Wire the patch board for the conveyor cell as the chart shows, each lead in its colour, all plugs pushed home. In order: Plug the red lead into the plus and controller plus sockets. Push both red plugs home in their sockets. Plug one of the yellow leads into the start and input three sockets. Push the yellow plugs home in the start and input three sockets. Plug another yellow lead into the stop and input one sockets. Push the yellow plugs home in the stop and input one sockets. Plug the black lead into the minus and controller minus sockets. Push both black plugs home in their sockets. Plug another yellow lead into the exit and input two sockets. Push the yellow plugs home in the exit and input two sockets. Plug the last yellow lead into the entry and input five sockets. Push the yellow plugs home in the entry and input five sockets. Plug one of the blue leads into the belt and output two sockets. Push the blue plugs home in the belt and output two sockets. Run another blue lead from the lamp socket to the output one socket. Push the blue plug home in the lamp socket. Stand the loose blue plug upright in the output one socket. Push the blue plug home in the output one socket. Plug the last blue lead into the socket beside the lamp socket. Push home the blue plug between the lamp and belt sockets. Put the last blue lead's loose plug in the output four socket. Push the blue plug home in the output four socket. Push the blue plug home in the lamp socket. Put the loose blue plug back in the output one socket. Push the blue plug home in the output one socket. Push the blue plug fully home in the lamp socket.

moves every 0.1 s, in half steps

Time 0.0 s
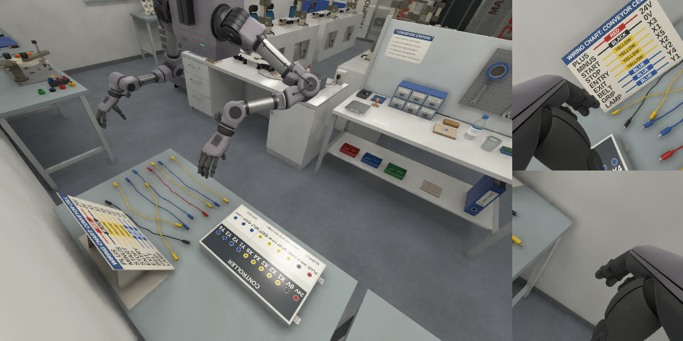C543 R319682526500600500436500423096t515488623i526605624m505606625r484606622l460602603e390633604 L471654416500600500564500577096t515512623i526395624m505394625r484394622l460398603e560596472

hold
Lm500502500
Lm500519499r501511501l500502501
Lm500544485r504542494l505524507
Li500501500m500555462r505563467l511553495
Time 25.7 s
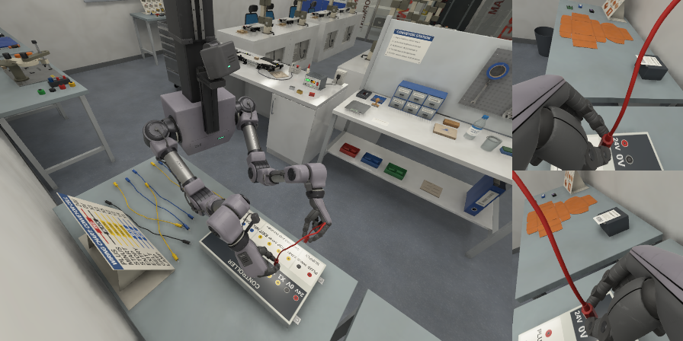C543 R529677330565571529523518404002t513534624i521557625m505544566r488542559l473539554e462689398 L560677354451571449418482554002t513466624i521443626m505455566r488458559l473461554e520687442

R566570473501528502500t502508498i499492497m500500498r500501498l500501498 L532568464499496496500t501492498i500508497l500499499
R575578469501534502500t502510497i499491497m500500497 L535576459499496496500m500500498
R577582468498536501500t502511497i499489496m500501498r500501498 L535582459499496496500t501490497i499509497m500500498r500499499l500500498
R569586473498534501500t502512496i499487495 L532588464499496496500t502489497i499510497m500500498r500499498
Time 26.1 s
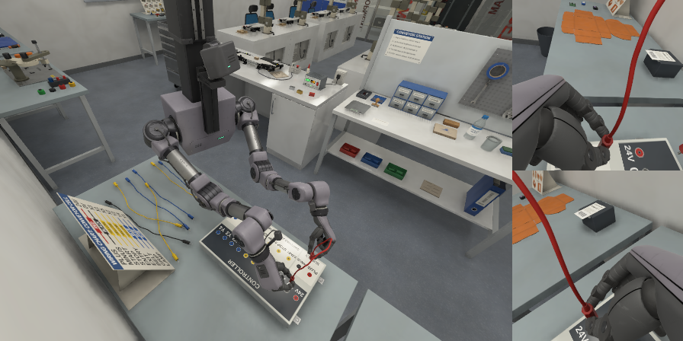C543 R545695322569571513499519402001t512535623i521557625m505545564r488543557l472540552e468687403 L568695345454572449416484552001t512465624i521444625m505455564r488458557l472460552e522687444

R556590479498530501500t503514495i499486494m500501499l500501499 L525590469499496496500t503488496i499512496
R534582487498520501500 L517580482t504486496i499513495l500499499
R516568492i499486494 L507566493t504485495i499515493
R505550497t505514496 L503552498
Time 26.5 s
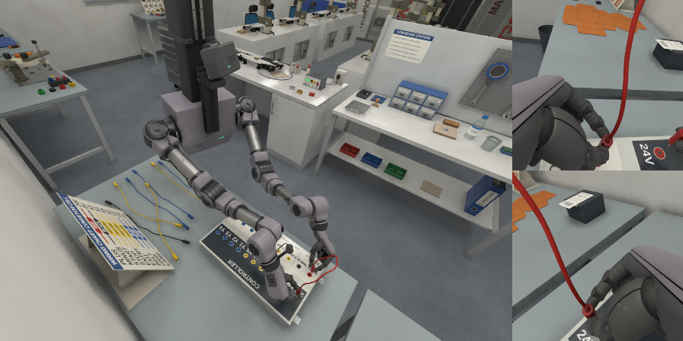C543 R551710320569572505488519402000t511535623i521556625m505545563r488543556l472541551e471685405 L571710342456573448415485551000t511464624i521444625m505455563r488457556l472460551e524688445

R499534498t505511497i499488496 L499534498t504488496i499512495m500500499
R500518500t504507499i499493498 L500518500t504493498i499507498
Rt504505499i500494498 Lt505494498i500505498
Rm500499501l500499501 Lm500500501r500500501l500501501
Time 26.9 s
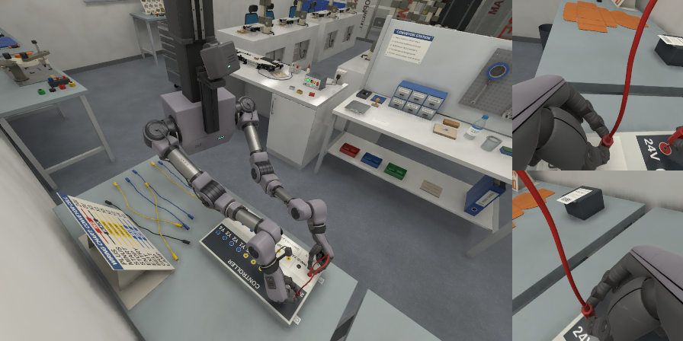C543 R551714320569572505488518402002t513534624i521557626m505545563r488543556l472541551e471686406 L571714342456573448415485551001t513465624i521443626m505455563r488457556l472459551e524690445

Rr500500501 Lt503494498
Rt502507498
hold
hold
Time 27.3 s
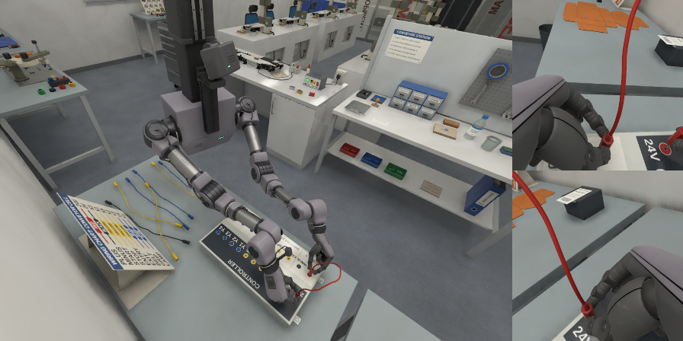C543 R551714320569572505488518402002t513534624i521557626m505544564r488543557l472540552e471686406 L571714342456573448415485551001t513465624i521443625m505455564r488457557l472460552e524690445

hold
hold
hold
hold
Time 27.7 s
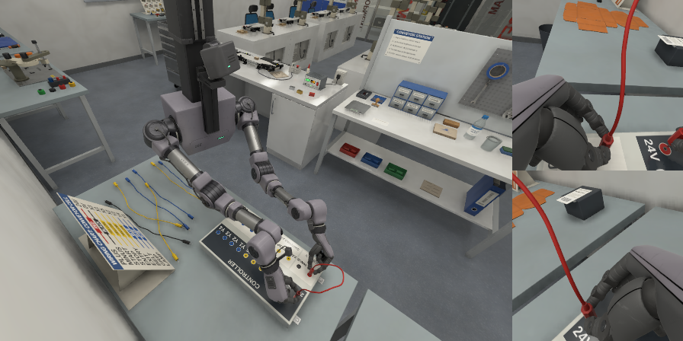C543 R551714320569572505488518402002t513534624i521557626m505544564r488543557l472540552e471686406 L571714342456573448415485551001t513465624i521443625m505455564r488457557l472460552e523690445

hold
hold
hold
hold
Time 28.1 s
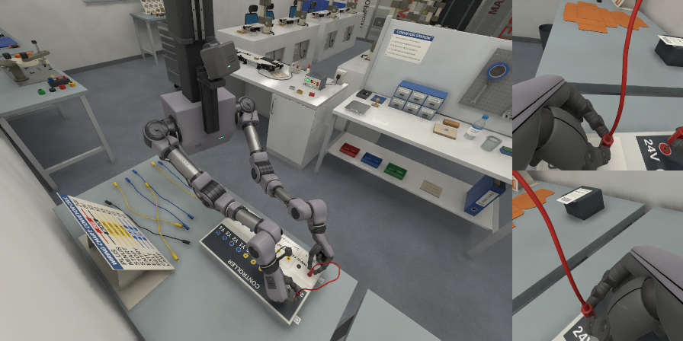C543 R551714320569572505488518402002t513534624i521557626m505544564r488543557l472540552e471686406 L571714342456573448415485551001t513465624i521443625m505455564r488457557l472460552e523690445

hold
hold
R499504498 L500504500
R499510498t501507498m500500501r500499500 L502510499
R497510499 L500510500
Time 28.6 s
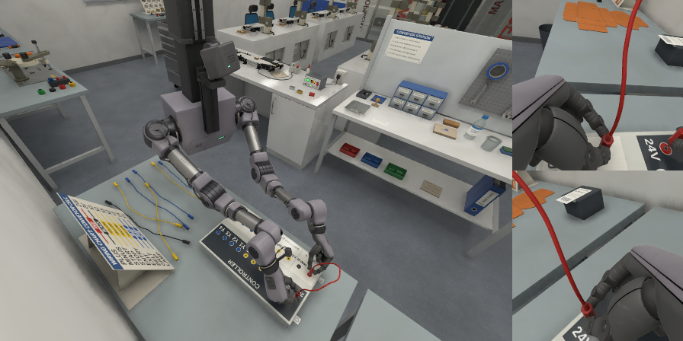C543 R551714319569572505488518402002t513534624i521557626m505544564r488543557l472540552e471687406 L571715342456573448415485551001t513465624i521443625m505455564r488457557l472460552e524690446

R498508501 L501506502
R500506500 L500506500
R500508500 L500508500
L500506500
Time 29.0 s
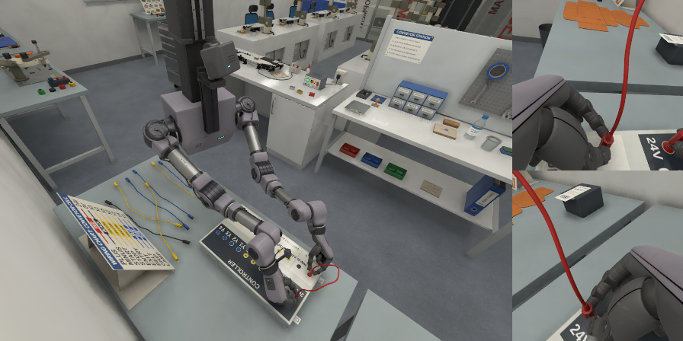C543 R551716320569572505488518402001t513534624i521557626m505544565r488542557l472540552e470687406 L571716342456573448415486551001t513466624i521443625m505455564r488457557l472460552e524690446

Lt500493498i499508497
R500502500 Lt500491498i499509497
Lt501490497i499511496r500500499
Lt502488497i499512496m500500499l500499499
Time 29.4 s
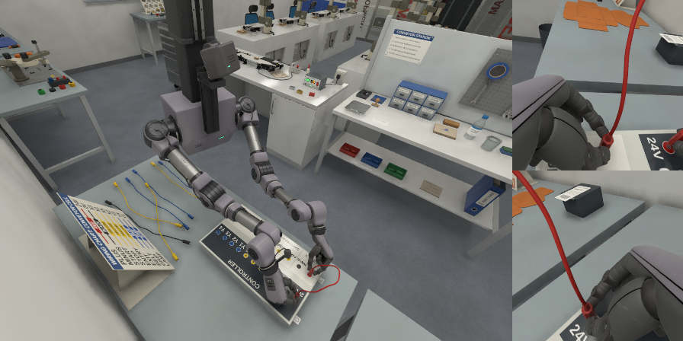C543 R551716319569572505488518402001t513534624i521557626m505544565r488542557l472540552e470687406 L571716342456573448415486551001t512465624i521444625m505455564r488457557l472460552e524690446

Lt502486496i499513495
Lt503484495i499515494
R498504501t501508497i499492497m500500499 L498506501t503481494i499518492
R499508503r500501499l500500499 L498510501t503481493i498519491
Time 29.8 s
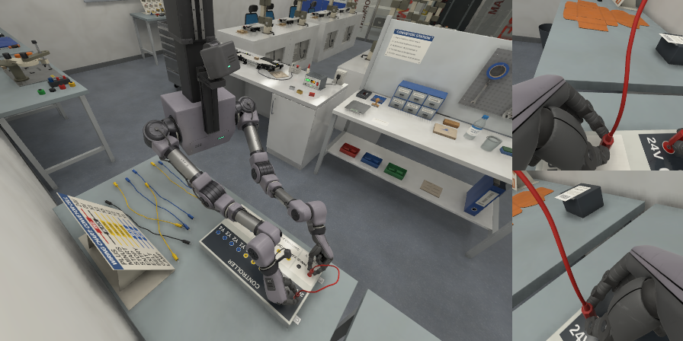C543 R551716319570572505488518402001t513534624i521557626m505544564r488542557l472540552e470687406 L571716342456573448415486551000t512465624i521444625m505455563r488457556l472459551e524690446

R499510503t502509497 L498512501
R499510503t502511497i499490496m500501499 L498512504t504481493
R499510503t503513496i499488495 L498512504
R499510503t503515495i499486494l500501500 L498510501
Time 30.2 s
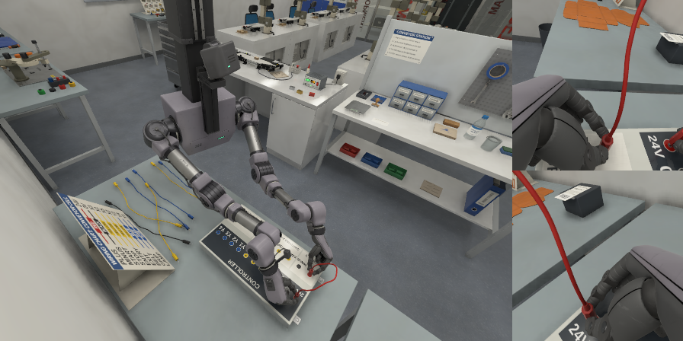C543 R551717319570572505488518402001t513534623i521556625m505545563r488543556l472540551e470688406 L571717342456573447415486551000t511464623i521445625m505455563r488457556l472459551e523691446

R499512503t503517494i499484493 L498512501
R498512504t503519493i499483492
Ri499483493
L498512501
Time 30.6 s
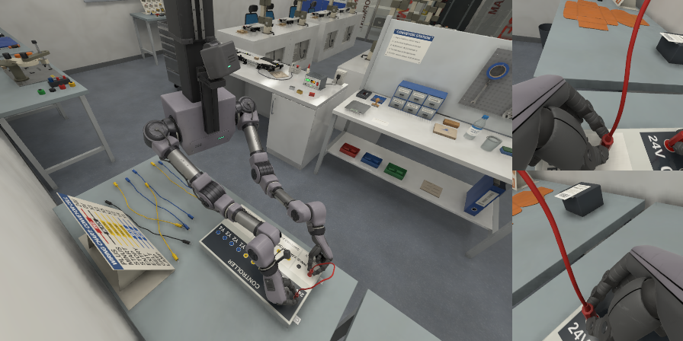C543 R551718320570571505488518402000t512535623i521555625m505545563r488543556l472541551e470688406 L571717342456573447415486551000t511464623i521445625m505455563r488457556l472459551e523691446

R499506503 L498510501
R500502500 L498506501
hold
R500502500
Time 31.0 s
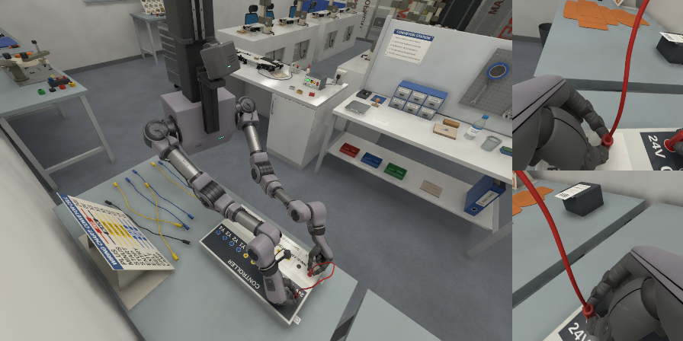C543 R551718320570572505488518402000t511535623i521556625m505545563r488543556l472541551e470687406 L571717342456573447415485551000t511464623i521445625m505455563r488457556l472459551e524691446

Lt506482493
hold
Rt505516495i499485493 Lt505484495i499516493
Rt502507499i499494498 Lt502493498i500507497
